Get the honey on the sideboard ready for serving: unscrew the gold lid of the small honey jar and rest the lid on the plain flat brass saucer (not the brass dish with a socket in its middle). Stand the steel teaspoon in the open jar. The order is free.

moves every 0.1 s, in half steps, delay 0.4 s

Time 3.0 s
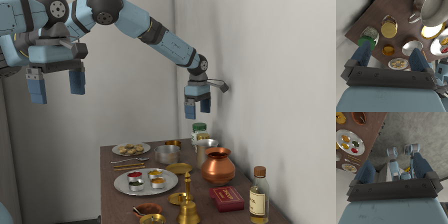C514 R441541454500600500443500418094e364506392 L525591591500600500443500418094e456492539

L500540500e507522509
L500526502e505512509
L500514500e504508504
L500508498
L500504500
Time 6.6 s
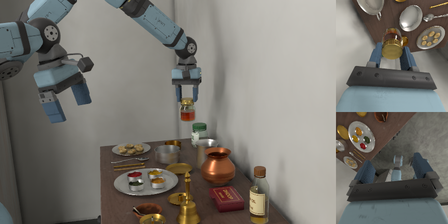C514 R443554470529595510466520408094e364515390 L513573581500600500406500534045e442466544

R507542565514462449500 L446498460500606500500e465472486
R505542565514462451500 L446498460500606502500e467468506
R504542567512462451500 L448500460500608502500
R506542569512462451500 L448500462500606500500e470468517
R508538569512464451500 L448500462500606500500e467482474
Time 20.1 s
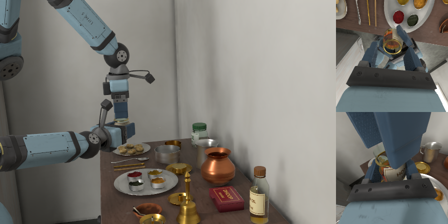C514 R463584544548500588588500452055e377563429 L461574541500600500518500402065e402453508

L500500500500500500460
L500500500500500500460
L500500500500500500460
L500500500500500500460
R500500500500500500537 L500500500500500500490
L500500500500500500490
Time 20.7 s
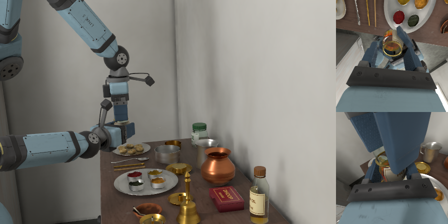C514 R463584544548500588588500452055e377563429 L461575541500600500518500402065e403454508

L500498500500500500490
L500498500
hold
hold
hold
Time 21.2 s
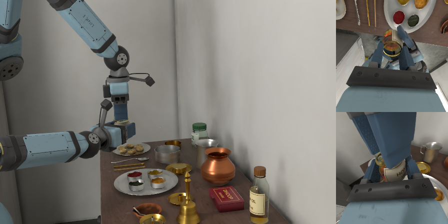C514 R463584545548500588588500452060e377563430 L461575541500600500518500402040e403454508

hold
R487498474 L522500519500502500500
R474496449 L548500536500506500500
R467494434 L567500550500522500500e556520521
R462488431 L576498559502540500500e563522527
R460482431 L580498561500552500500e567524534
R463478435 L583498564500560498500e568524542
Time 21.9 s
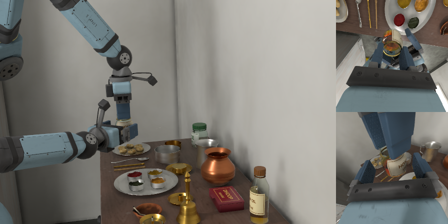C514 R461584541548500588588500452092e376563427 L464575544500600500517500401040e405454509

R470480444 L585500564500562498500e564528542
R477482457 L583500564500562500500e563524551
R487490476 L582500562500562498500e559518567
R495496493 L583498564500562498500e556514577
L583498564500562498500e553518581
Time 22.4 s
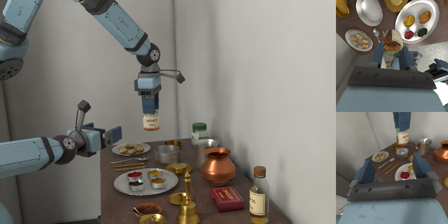C514 R451580523549500587587500451092e369563406 L486575560500600500472500404040e423460518

L583500562500562498500e551522582
L582508560500560498500
L580518559500560498500e552552554
L569544552500562500500e555578526
L554570538500560500500e553590510
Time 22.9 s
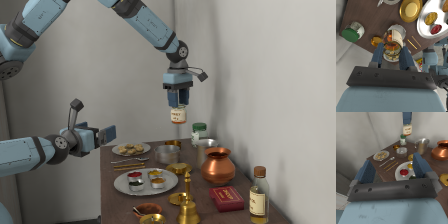C514 R449578518548500588588500452092e366562400 L509575578500600500423499436040e440466537

L532590522500550498500e543594491
L515598508500536498500e533592478
L504592500500518498500e527584479
L500582498e518574480
L498560498e512556485
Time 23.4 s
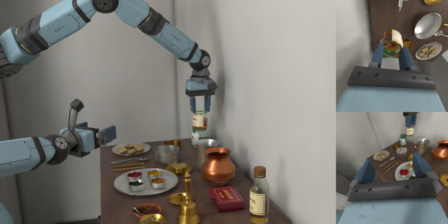C514 R449578518548500588588500452092e366562400 L527588591499600500401499488040e454483549

L498538498e506538487
L498520498e504528486
L498510500e501520488
hold
hold
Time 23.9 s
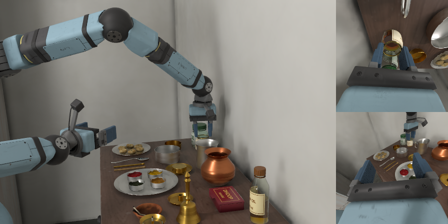C514 R449578518548500588588500452092e366562400 L528608592500600500400500500040e461505545

hold
L500502500500500500516
hold
hold
hold
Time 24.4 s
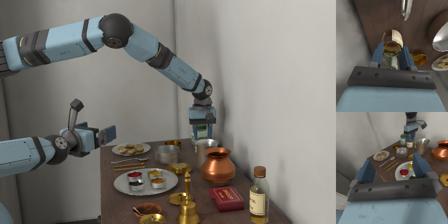C514 R449578518548500588588500452092e366562400 L528611592500600500400500499040e461509542

hold
hold
hold
hold
L500470500
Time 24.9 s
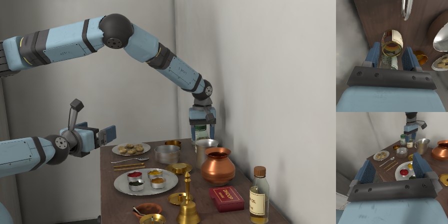C514 R449578518548500588588500452092e366562400 L528612592500600500400500499056e462509542

L496442500500502500500
L476428495504508500500
L453430493508518499497
L431456488516534498500
L415486488523548497500e456442443
L411502488525552495492e457442455
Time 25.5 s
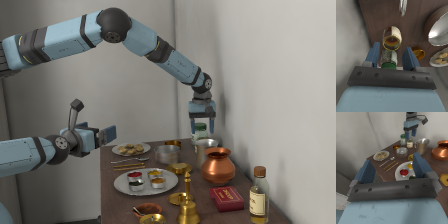C514 R449578518548500588588500452092e366562400 L527604592500600500400500501056e460505541

L413504488525554493484
L411504488523554491500
L417502488519550490500
L451500492511530493500e481432558
L484502498504510498500e496462554
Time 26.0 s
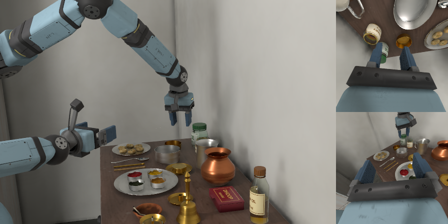C514 R449578518548500588588500452092e366562400 L506596589508598517408501539037e450487529

Le501480540
L502502498e502486534
Le500488532
Le501488528
Le501490526
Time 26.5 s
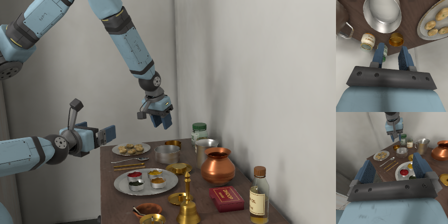C514 R448578518548500588588500452092e366562400 L492596587521595524423500564037e442469537

L492500499502504498493e497488526
L460502493509526493500
L429500488514546485500
L415500484514552480500e483476510
L413504482514554480500e491494487
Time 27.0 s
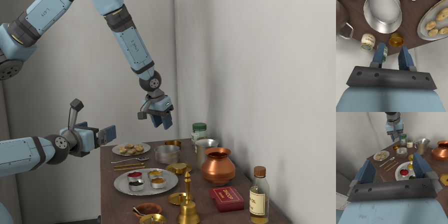C514 R449578518548500588588500452092e366561400 L493596587520595524423500564037e443466546

L418512479510554479500e507514477
L422522479509552477500e526542469
L434542482507550477500e551592441
L447562486504544480500e562640413
L467568490501528488500e544654394
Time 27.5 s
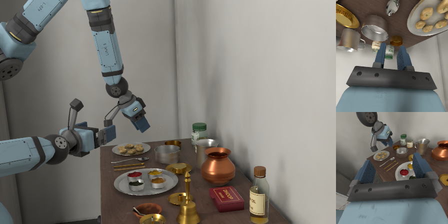C514 R448578518548500588588500452092e366562400 L472597583546586521459499591030e439461549

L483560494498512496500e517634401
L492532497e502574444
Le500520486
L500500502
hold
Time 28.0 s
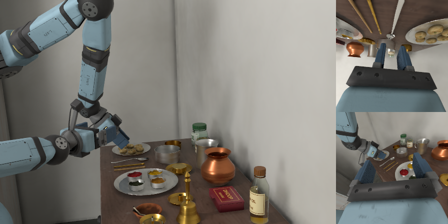C514 R449578518548500588588500452092e366562400 L458611579564577504494500600030e450488529

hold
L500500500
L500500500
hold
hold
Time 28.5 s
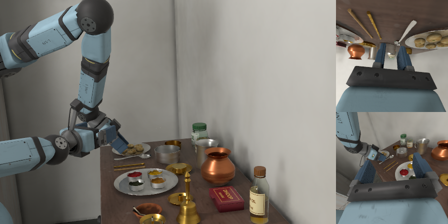C514 R449578518548500588588500452092e366562400 L457614579564577503495500600030e451498522

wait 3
L491506509500506500491
L480514518500512498500
L473522523500516500500
L473526523500518500500
L478528518500514500500
L483528512500510500500
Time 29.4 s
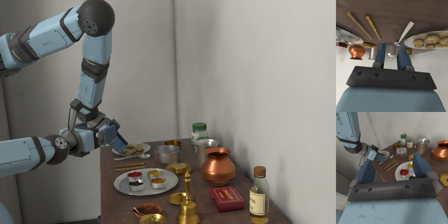C514 R448578518548500588588500452092e366562400 L456614579564577502497500600030e452499523

L491524505
L500518502
L508510499
L517504496
L525500493
